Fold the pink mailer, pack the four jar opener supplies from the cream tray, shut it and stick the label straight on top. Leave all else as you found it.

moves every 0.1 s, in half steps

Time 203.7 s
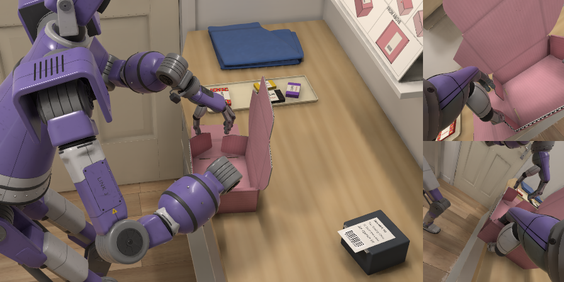C538 R503817580500600500486500599013t515534623i521561625m504563624r487563621e456774507 L504798639501600500400501491064t515493624i521414626m504413625r487413622e425778682

Rt500495501i500502501m500497501r500497501 L504486500500518500500t500495500i500505500m500505500r500505500
R500500498500502500500i500503501 L506494499500528500500t500490500i500511500m500511500r500511500
R500500498500506500500m500497501r500496500 L508498499500534500500t500488500i500512500m500512500r500512500
R500502498500506500500t500502500i500498500m500501500r500497500 L510498501500536500500t500489500i500512500m500512500r500511500
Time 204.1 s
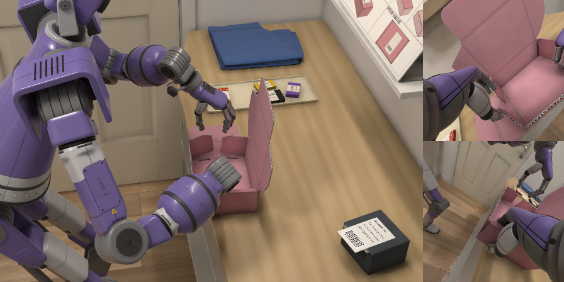C538 R503817579500600500488500599018t515529624i521564625m504560625r487560622e456774506 L505796639501600500401501510046t515484624i521424626m504423625r487423622e426774686

R500500498500506500500t501509498i500494498m500499499 L510498499500536500500t500492500i500506500m500505500r500505500
R500500498500506500500t501515496i500491497m500498498r500498499 L508498499500536500500t500498500i500504500m500504500r500504500
Rt501514496r500497499 L508500499498536500500m500501500
R500500500500502500500i499495498m500498499r501497499 L508500499498536500500t500497499i500504499m500502499r500501500
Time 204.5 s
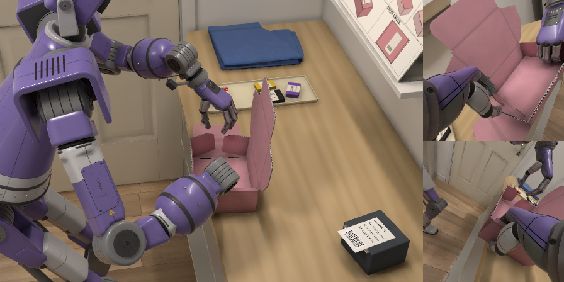C538 R503817579500600500491500600007t515537622i521558624m504559624r487558621e455774506 L507795639501600500406501534033t515478625i521430626m504430625r487430622e427770691

Rt501507498i499494499m500498500r501497499 L510498499500534500500t500499500i500500499m500501500
L510500499500536500500t500497500i500501500m500501500
Rt501508498m500497500 L508500499500536500500t500493499i500503500m500502500
Rt501509497i500494498m500497499 L508500499500534500500t500499500i500499500m500499500
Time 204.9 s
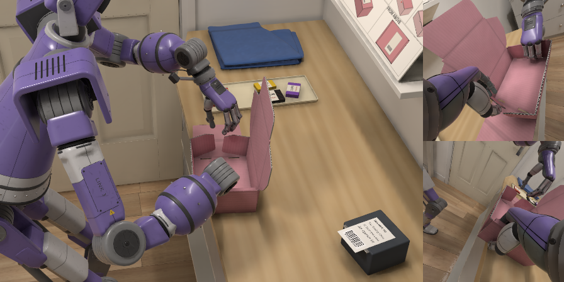C538 R503817579500600500492500600006t515537623i521558624m504558624r488558621e454774506 L509796638501600500418501558029t515475624i521432625m504431625r487430622e431766694

Rt501510497m500497499 L508498499500536500500t500502500i500498500m500499500
Ri500493498m500497499 L508500499500536500500
L510502501500536500500
Rm500496499 L510504499500536500500
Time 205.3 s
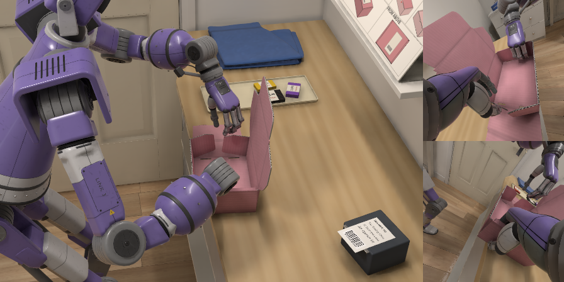C538 R503817579500600500492500600005t515537623i521557625m504558624r488557621e454774506 L511796638501600500439501579030t515476624i521431625m504431625r487430622e435763695

Rt501511497 L510504499500536502500
L510504501500536502500
L510504501500536500500
L510504499500536500500
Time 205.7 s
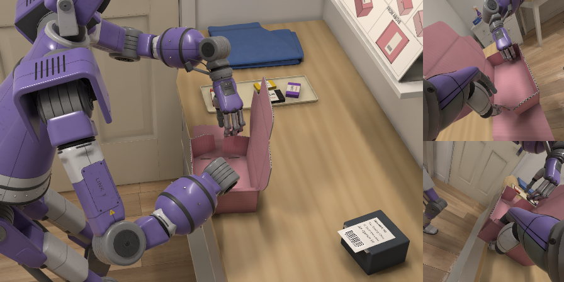C538 R503817579500600500492500600005t515537623i521557625m504557625r488557621e454774506 L513796638500600500462500593030t515476624i521431625m504431625r487430622e441761693

Rt501512496i499492497m501495498 L510504499500536500500
L512504499500534500500
L510502501500528500500
L504502500500516500500
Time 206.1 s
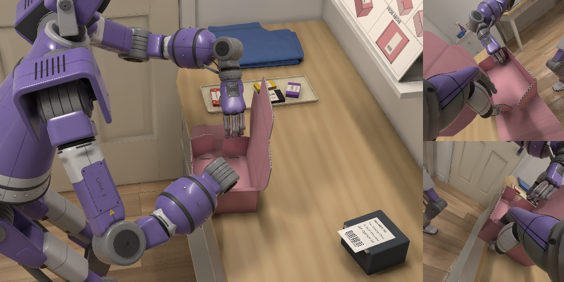C538 R503817579500600500492500600005t515537623i520557625m505557625r488557621e454774506 L515797638500600500486500599030t515476624i521431625m504431625r487430622e448760690

hold
hold
hold
L502514502t500496500i500504500m500504500r500504500
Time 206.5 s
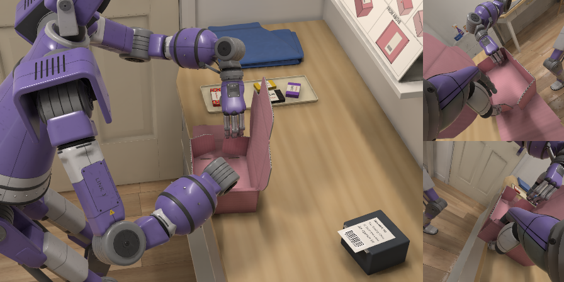C538 R503817579500600500492500600005t515537623i520557625m505557625r488557621e454774506 L515797638500600500488500599030t515476624i521431625m504431625r487430622e448760689

Rr500499500 L502528502t500494499i500502500m500502500
L500534500t500499500r500502500
L502534500500502500500t500498500i500501500m500501500r500501500
L502532500t501489497i499507498m500504499
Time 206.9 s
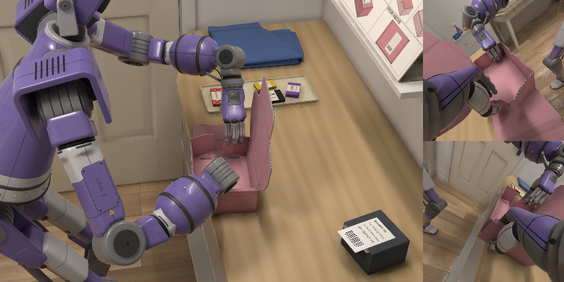C538 R503817579500600500492500600005t515537623i520557625m505557625r488557622e454774506 L516805638500600500489500599023t515471624i521434625m504434625r487434622e448762688

L502528500t500497500i500504500m500504500r500503500
L502522496t500499501i500502501m500504500r500505500
L501514492t499502502i500501501m500504501r500505500
Rm500494497 L499506492t500499501i500504500m500504500r500505500
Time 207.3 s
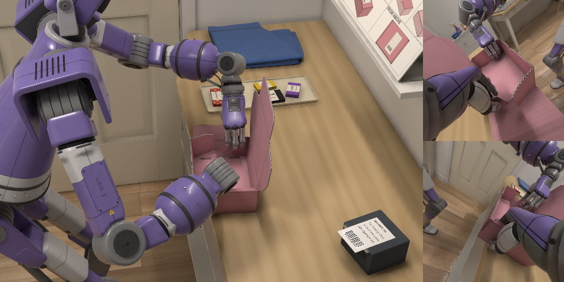C538 R503817579500600500492500600005t515537623i520557625m505557625r488557622e454774506 L516809637500600500489500599014t515468624i521439625m504439625r487439622e448763686

L499500494t500496500i500505500m500505500r500505500
L500500496t500495500i500504500m500505500r500505500
Lt500495500i500505500m500505500r500505500
Lt500496500i500505500m500505500r500505500
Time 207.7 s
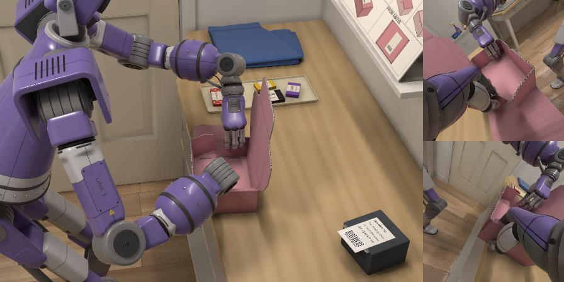C538 R503817579500600500492500600005t515537623i520557625m504557625r488557621e454774506 L516809636500600500489500599004t515463625i521444625m504445625r487445622e448763686

Lt500495500i500505500m500505500r500505500
Lt500495498i500502499m500501499r500502499
Lt501485494i500507497m500503498r501504498
Lt503475489i499511494m500506496r501506498
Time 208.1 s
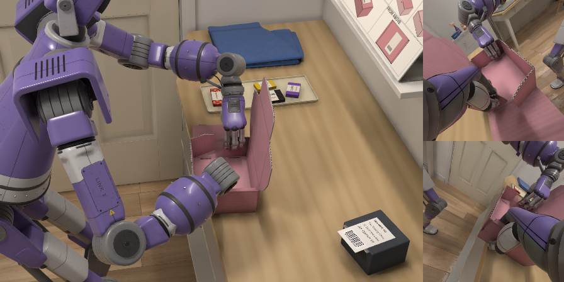C538 R503817579500600500492500600005t515537623i520557625m504557625r488557622e454774506 L516809636500600500489500599000t515461624i521448625m504446625r487446622e448763686

R498500502500496500500 L488500503500496500500t503474488i499514494m501508496r501506498
R494500503500490500500 L477498507500490500500t503474488m501509495
R492500503500488500500 L471498507500488500500i498514494m501508496r501506497
R492500503500490500500 L471500507500488500500i497514493
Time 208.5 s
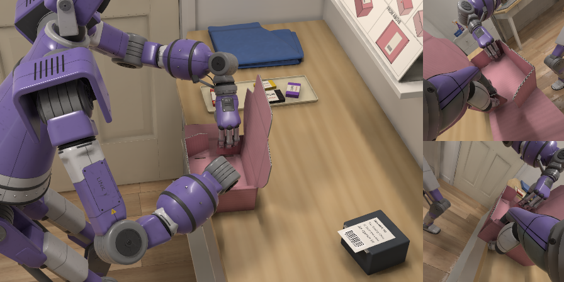C538 R502817580500600500485500599005t515537623i520557625m504557625r488557622e455774506 L511809637500600500483500599000t516460624i520448625m504447625r487447622e443764689

R492500503500488500500 L469500508500488500500
R492500501500490500500 L473500509500488500500
R496500500500494500500 L479504506502492496500
L488506501503496490500
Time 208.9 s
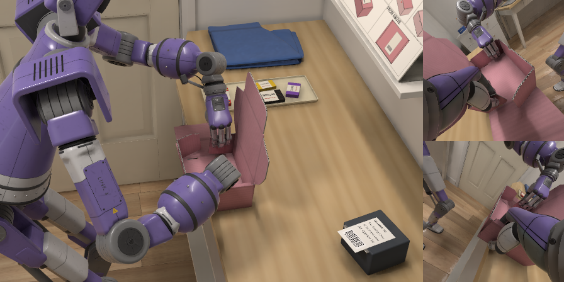C538 R500817580500600500479500598005t515537623i520557625m504557625r488558622e456773507 L506809638502600500477500597000t515460624i519448624m505447625r487447622e436765693

L492508501502498486500
L492510499502500486500
L492510501503500488500
L494508501503500492500
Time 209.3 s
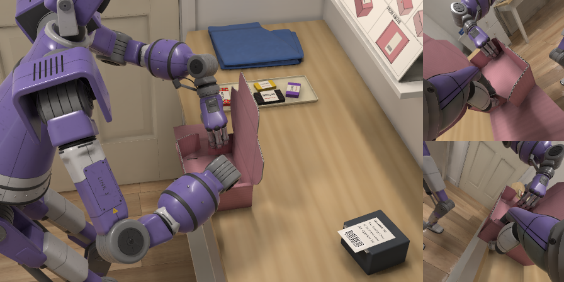C538 R500817580500600500479500598005t515537623i520557625m504557625r488558622e456773507 L505810638512599502477501597000t515460624i519448624m505447625r487447622e431765694

R500500500t502512496i500493498m500493496r499499500 L496508500502500496500
hold
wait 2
L500502502t501487495i501507497m500504498r500503499
Lt499500500i500501500m500501500r500501500
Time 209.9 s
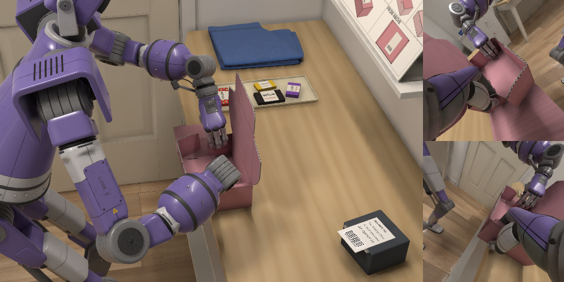C538 R500817580500600500479500598005t515537623i521557625m504557624r487558622e456773507 L504811638513599502477501597000t515460624i520448625m505447625r487447622e430766695

L500500504t500501500i500499500m500499500r500499500
L500500504t500501500i499498500m500498500r500498500
L500498504t500501500i499498500m500498500r500498499
L500494502t500502500i499497500m500497500r500498499
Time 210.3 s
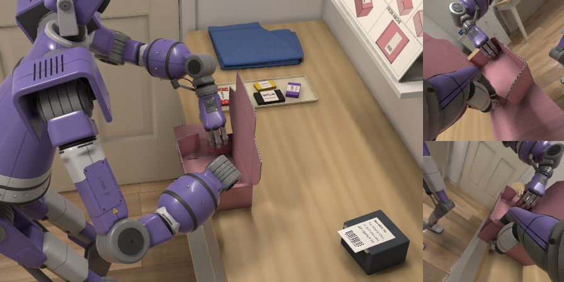C538 R500817580500600500479500598005t515537623i521557625m504557624r487558622e456773507 L504810639513599503477501597003t515463624i519445625m504444625r487443622e430765695

Lt500507500i500493500m500493500r500494499
Li502493500m500493500r501492500
Li502494501
Lr500498500
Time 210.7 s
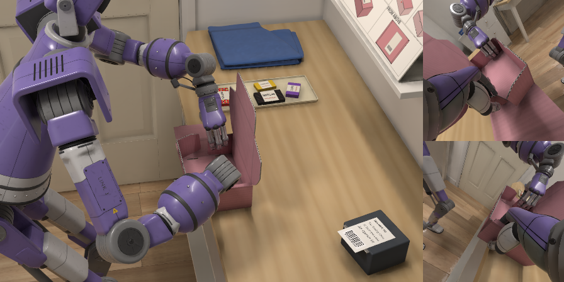C538 R500817580500600500479500598005t515537624i521557625m504557624r487557622e456773507 L504810639513599503477501597017t515469624i520438625m504437625r488436622e430765695

L500494500t500502500i501497500m500498500r500498500
L498472500t500503500i500497500m500497500r500497500
L496448500i500497500
L490442499500496500500
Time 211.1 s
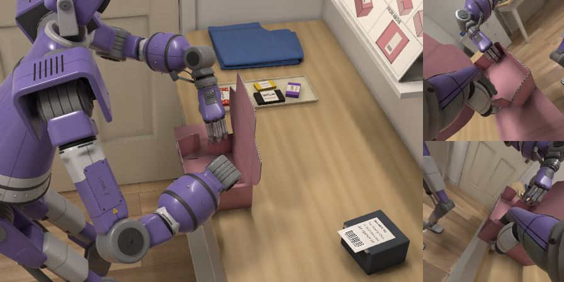C538 R500817580500600500479500598005t515537624i521557625m504557624r487557622e456773507 L504804639514599503477501597022t515472624i521435625m504434625r488433622e431763697

L484454500498490502500
L474472501497480506500
L462488498495472511500
L454498499495468513500
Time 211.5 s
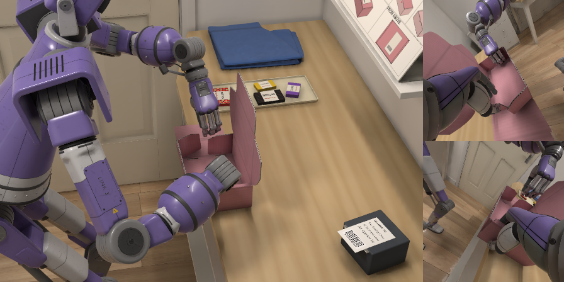C538 R500817580500600500479500598005t515537624i521557625m504557624r487557622e456773507 L497797639508600502461501592023t514472624i521434625m504434625r488433622e426761700

L454500501495468513500
L458504501495470511500
L466512500497476508500t501499500i500502500m500502500r500502500e467492512
L478524499499484506500t501495499i500503499
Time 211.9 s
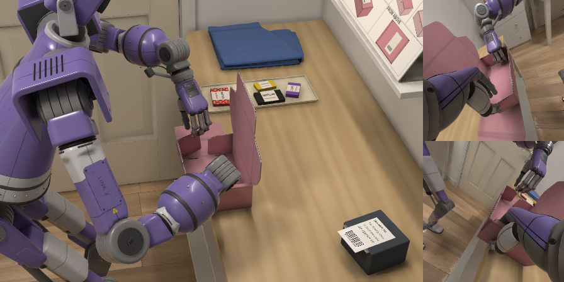C538 R500817580500600500479500598005t515537624i521557625m504557624r487557622e456773507 L488799639500600500443500582022t515472624i521435625m504435625r488434622e418760703

L492532499t500499500i500502500
L498538500t500496499i500502499m500501499
L500538500t500501501i500500501m500502500r500502500
L502530500500504500500t500498500i500503500m500503500r500504500
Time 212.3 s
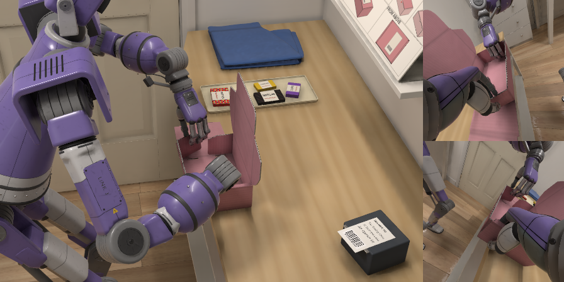C538 R500817580500600500479500598005t515537624i521557625m504557624r487557622e456773507 L488806639500600500442500582018t515469624i521436625m504437625r488436622e415761702

L502522498500508500500t500498501m500504501r500505500
L502512496500512500500t500496500i500505500m500505500r500505500
L503504494500516500500t500496500i500504500m500505500r500505500
L504500496500518500500t500496500i500504500m500506500r500505500
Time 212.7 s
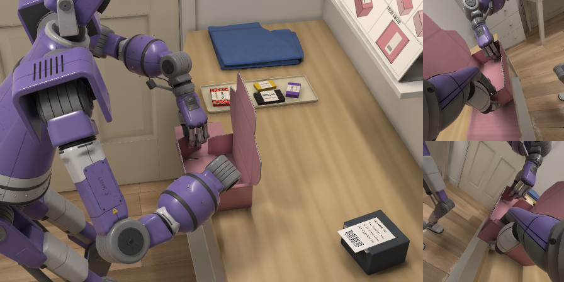C538 R500817580500600500479500598005t515537624i521557625m504557624r487557622e456773507 L488808638500600500451500587008t515465624i521442625m504443625r488442622e417762701

L504500496500518500500t500496500i500505500m500505500r500505500
L502500496500512500500t500496500i500505500m500505500r500505500
Lt500496500i500505500r500504500
Rt501511496 Lt500495498i500503499m500502499r500505500
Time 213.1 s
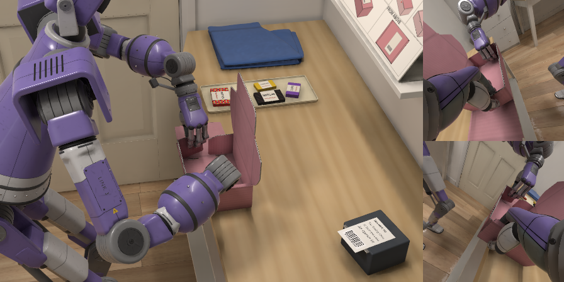C538 R500817580500600500479500598005t515537624i521557625m504557624r487557622e456773507 L489808637500600500457500590001t515463625i521447626m504447626r488448622e419762700

Lt502484494i500507497m500504497
Lt503475489i499512494m500507496r501504498
Lt503473488i499513494m500507496r501505497
Lt503473487i499513494m500508496
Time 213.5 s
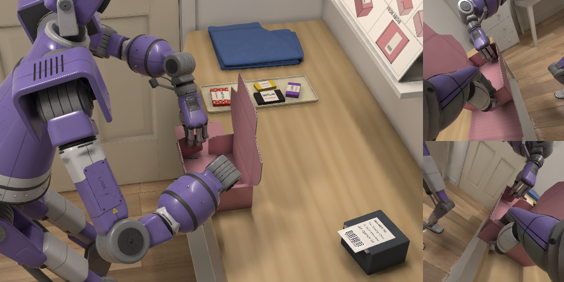C538 R500817580500600500479500598005t515536624i521556625m504556624r487557622e456773507 L489809637500600500457500590000t515461624i521448625m504449625r488450622e419762700

Rt501512496r501497499 Lr500504498
hold
L502502500498500502500
L506504501497500508500
L508504501497500512500
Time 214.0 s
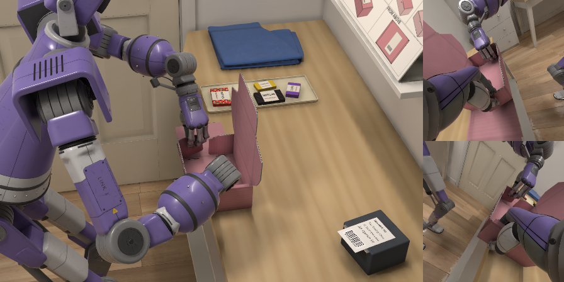C538 R500817580500600500479500598005t515536624i521556625m504556624r488556621e456773507 L489809637497600499457500590000t515461624i521448625m503449625r487450621e420763700

L508506501498500514500
L508508501498500514500
L508508501498498514500
L506506499499498512500
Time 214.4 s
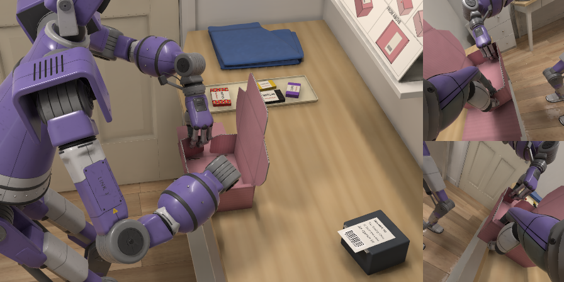C538 R500817580500600500479500598005t515536624i521556625m504556624r488556621e456773507 L490810638487599497457497590000t515461624i521448625m503449625r487451621e425763698

hold
hold
hold
R498500502494500499500t502517494i500491497m501493497
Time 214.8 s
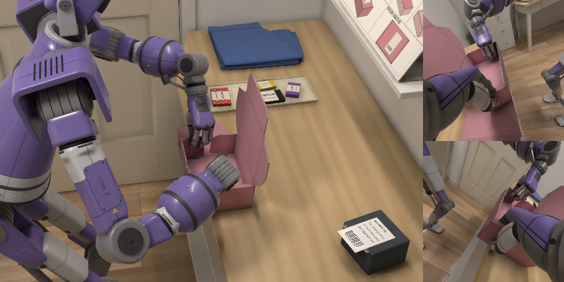C538 R500817580500600500479500598005t515536624i521556625m504556624r488556621e456773507 L491810638485599497457496590000t515461624i521449625m503449625r487450621e426764698

R498502504486500498500t502518493i500491496
R498502504481500496500t502519493m500493496
R500502504481500496500r500499500
Ri499492497
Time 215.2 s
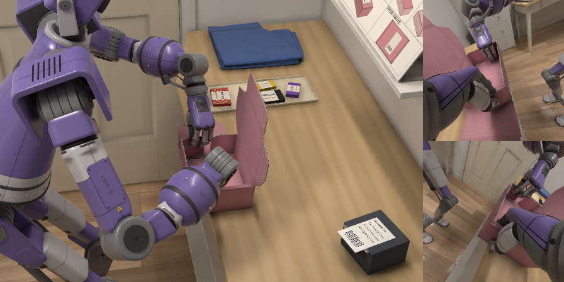C538 R500817580502599488479512597004t515536624i521555624m504555623r488555621e459773509 L491810638485599497457496590000t515461624i521449625m503449625r487450621e426764698

R500500500496500498500
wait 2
Lt501479492i499510496m501505498r501502499
L500502500t500493498i500503499m501502499r500501500
L500500502t500501500i500499500m500499500r500499500
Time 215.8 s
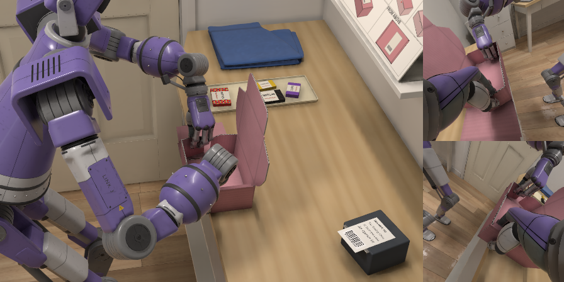C538 R500817580503599486479514597004t515536624i521556624m504555623r488555621e460773509 L491810638485599497457496590000t515462624i521448625m503449625r487450621e426764698

L498500504t500501500i500499500
L498496504500500500500t500501500i500498500m499498500r500498500
L498494504t500502500i500498500m500497500r500497500
L500494504t500505500i500494500m500493500r500492500
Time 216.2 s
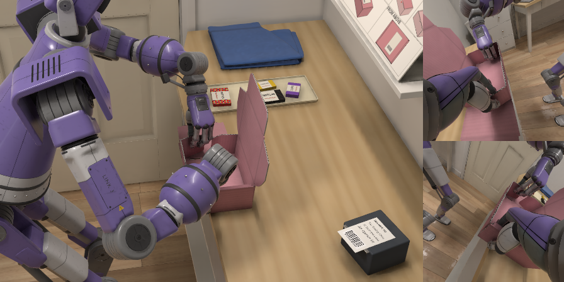C538 R500817580503599486479514597004t515536624i521556624m504555623r488555622e460773509 L490809639485599497457496590003t515464624i521445625m503447625r487448621e426763698

Lt500507500i500491500m500489500r500492499
L500500500t500505500m501491500r500490500
Lr500493501
L500496500t500501500i500498500r500495501
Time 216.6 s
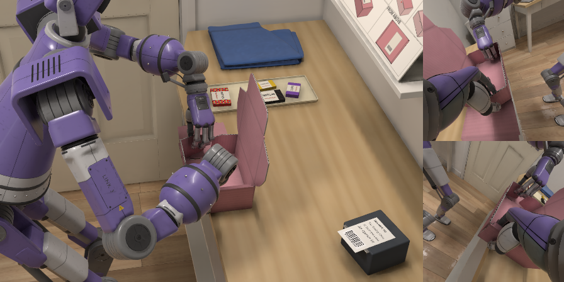C538 R500817580503599486479514597004t515536624i521556624m504555623r488555622e460773509 L490809639485599497457496590019t515470624i521437625m504436625r487437621e426763698

L502472500t500503500i500497500m500498500r500496500
L504448500
L512444501500504498500t500502500
L524456501499510494500
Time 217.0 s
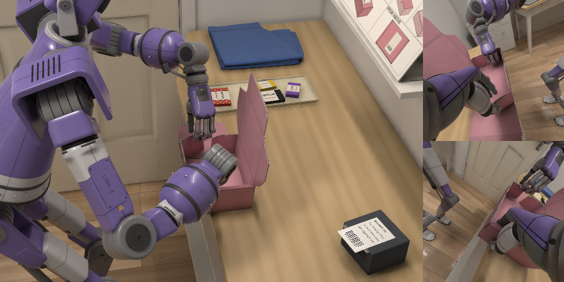C538 R500817580503599486479514597004t515536624i521556624m504555623r488555622e460773509 L491801639485599497457496590024t515473624i521434625m504434625r487433621e428761700

L544476499501518488500
L560492499502526484500
L563504501502526484500
L555512502500522484500t500498500i500502500m500502500r500502500
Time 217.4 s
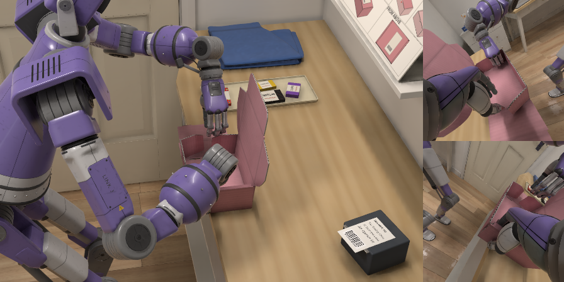C538 R500817580503599486479514597004t515536624i521556624m504555623r488555621e460773509 L503797639495600500473499596024t515473624i521434625m504434625r487433621e438760696

L532524500501514490500t500494499m500501500
L512532501t500498500i500501500
L502536500500502498500t500495499i500502500m500501500
L498536500t501489497i500506498m500503499r500504500
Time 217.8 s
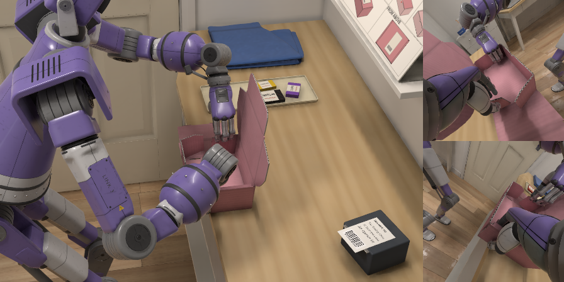C538 R500817580503599486479514597004t515536624i521556624m504555623r488555622e460773509 L508804639500600500480500598018t515469624i521436625m504435625r487435621e440762693

L500530498t500498500i500504500m500504500
Rt501520493m501494498 L500522496i500500501m500500501r500505500
L500512496t500495499i500503500m500501500
L500504496t500500501i500502500m500503500r500503500
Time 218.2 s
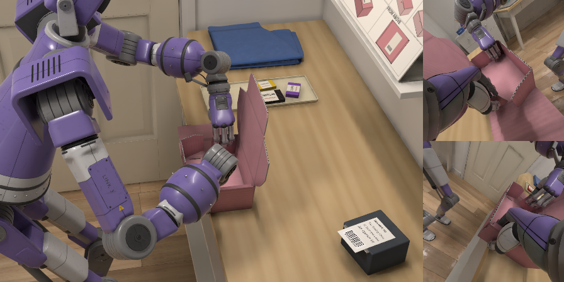C538 R500817580503599486479514597004t515536624i521556625m504555624r488555622e460773509 L507808639500600500480500598012t515465623i521439625m504438625r487440621e439764692

Lt500499501i500504500m500504500r500504500
Lt499500502i500503501m500504501r500504500
Lt500497500i500504500m500504500r500504500
Lt500496500i500505500m500505500r500505500
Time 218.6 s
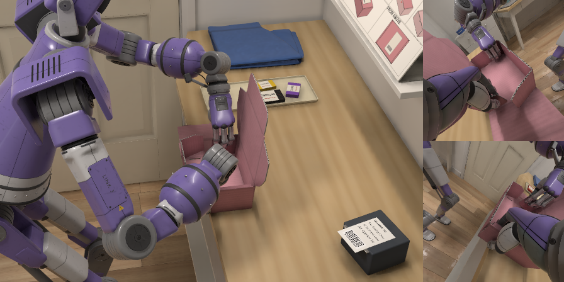C538 R500817580503599486479514597004t515537624i521556625m504556624r488555622e460773509 L507809638500600500480500598004t515463625i521444626m504443625r487445621e439764692

Lt500496500i500506500m500505500r501500500
Lt500500499m500505500
Lt501491497i500504498m500502499r501502499
L498504500502500496500t502479492i499509495m501504497
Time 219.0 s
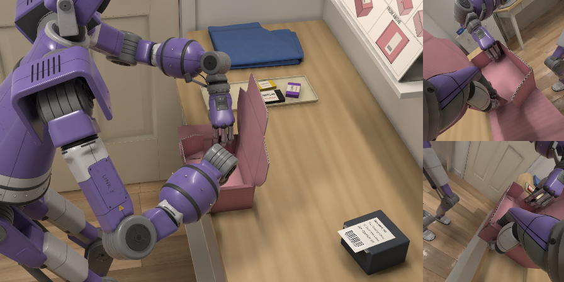C538 R500817580503599486479514597004t515537624i521556625m504556624r488555622e460773509 L507808638500600500480500598001t515463625i521448626m504447626r488445622e439764692

L494508501503500490500t504470486i499513493m501506496r500503499
L492508499503500488500t503472487m501507496r500504498
L492510499501500488500i498516493m500508496
L494510499501500490500
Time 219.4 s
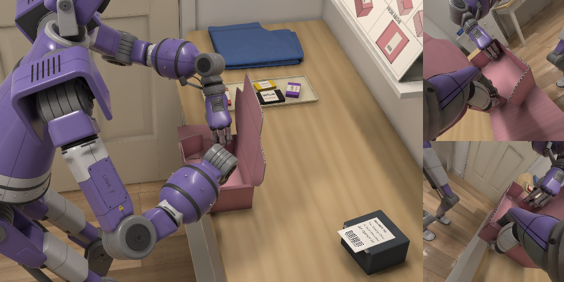C538 R500817580503599486479514597004t515537624i521556625m504556624r488555622e460773509 L507809638508600501480501598000t516459624i523448625m504446625r488446621e435765693

L492510499503500490500
hold
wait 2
Lt501486495i497508497m501504498r500502499
Lt499500500i500501500m500501500r500500501
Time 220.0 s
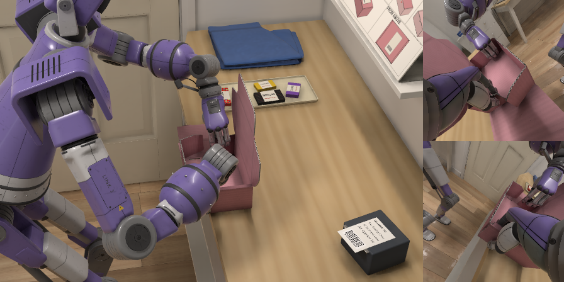C538 R500817580503599486479514597004t515537624i521556625m504556624r488555622e460773509 L506810638513599502480500598000t515460624i523447626m504446625r487446621e433765694

Lt500501500i501499500m500499500r500499500
Lt500501500i501498500m500498500r500498500
Lt500501500i500498500m500497500r500497499
Lt500502500i500497500m500497500r500497500
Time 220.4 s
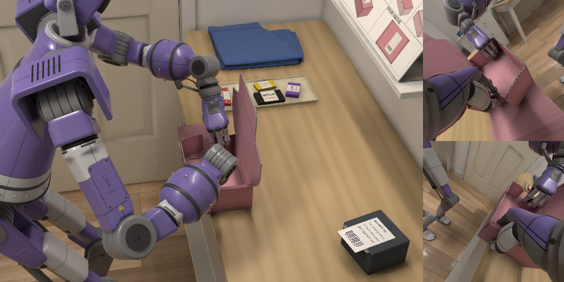C538 R500817580503599486479514597004t515537624i521556625m504556624r488555622e460773509 L506811638513599502480500598003t515463625i524445626m503444625r487443621e433765694

Rt502520492m500493497 Lt500508500i500491500m500492500r500492500
Li499491500
Li498493500
hold
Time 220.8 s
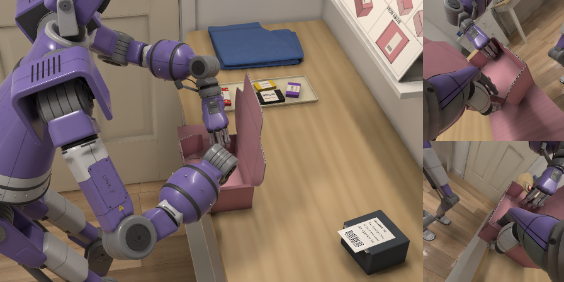C538 R500817580503599486479514597004t515537624i521556625m504556624r488555622e460773509 L506811638513599502480500598019t515470624i522436626m503436625r487436621e433765694

Lt500501500i498499500
hold
L500500502r500499500
L500498504m501499500
L500496504
